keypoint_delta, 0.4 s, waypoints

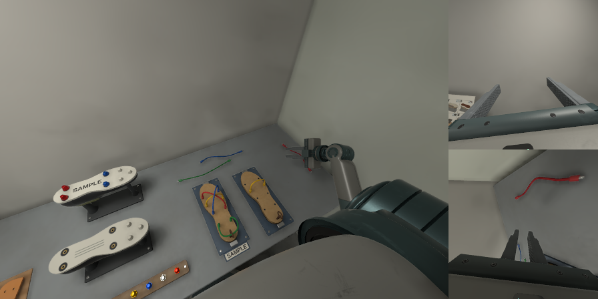R 332 665 565, -37 70 61, 0 66 -75, 24. L -626 247 28, -37 7 93, 88 -28 37, 128. Base. Head -27 49. Camera 1602, 0 75 66, 100 0 0

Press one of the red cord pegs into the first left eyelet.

R544541573513495511460468513 L500500500500500501500500501 B500500500
